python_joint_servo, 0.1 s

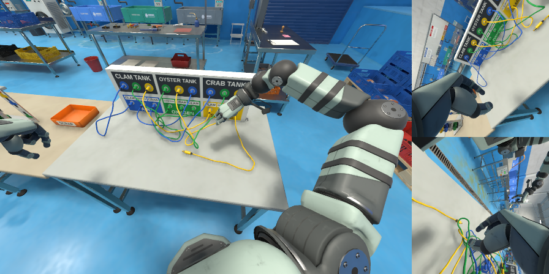R joints 131 62 62 96 52 -49 -151, 490 -243 987, 41 19 -89, -31 95 6, 10, tips 13 23 104, 13 56 105, 5 36 62, -8 34 56. L joints 171 -12 -36 112 -44 -24 -25, 474 279 1081, 9 18 -98, -91 42 -1, 11, tips 13 -23 104, 13 -56 105, 6 -36 63, -8 -34 56. Torso joints 628. Base. Head -22 48. Camera 126 -31 1360, 62 -25 -75, -37 -93 0
right.servo_j([2.292, 1.078, 1.076, 1.671, 0.910, -0.864, -2.640])
right.gripper.move(0.010)
right.move_thumb(0.013, 0.023, 0.104)
right.move_index(0.013, 0.056, 0.105)
right.move_middle(0.005, 0.036, 0.062)
right.move_ring(-0.008, 0.034, 0.056)
left.servo_j([2.980, -0.204, -0.632, 1.953, -0.761, -0.428, -0.445])
left.gripper.move(0.011)
left.move_thumb(0.013, -0.023, 0.104)
left.move_index(0.013, -0.056, 0.105)
left.move_middle(0.006, -0.036, 0.063)
left.move_ring(-0.008, -0.034, 0.056)
torso.move(0.628)
base.move(0.000, 0.000, 0.000)
head.move(-0.383, 0.838)

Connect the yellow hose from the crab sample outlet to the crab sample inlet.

right.servo_j([2.222, 1.040, 1.071, 1.751, 0.871, -0.876, -2.676])
right.gripper.move(0.011)
right.move_thumb(0.012, 0.023, 0.104)
right.move_index(0.012, 0.056, 0.105)
right.move_ring(-0.008, 0.034, 0.055)
left.move_thumb(0.012, -0.023, 0.104)
left.move_ring(-0.008, -0.034, 0.055)
